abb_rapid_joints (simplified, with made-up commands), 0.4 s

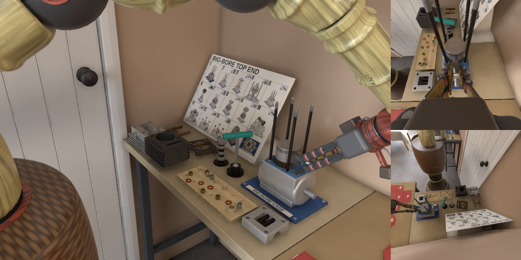R joints 41 57 19 53 41 77 -134, 663 -320 142, 20 67 -71, 96 -29 0, 14. Torso joints 265. Base. Camera -58 -507 562, 71 54 -44, 61 -79 0
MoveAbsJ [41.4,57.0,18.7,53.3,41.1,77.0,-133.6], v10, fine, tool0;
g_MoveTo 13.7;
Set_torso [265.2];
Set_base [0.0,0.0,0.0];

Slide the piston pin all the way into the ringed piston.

MoveAbsJ [40.3,55.9,19.5,54.6,41.7,75.8,-133.6], v50, fine, tool0;
g_MoveTo 8.1;
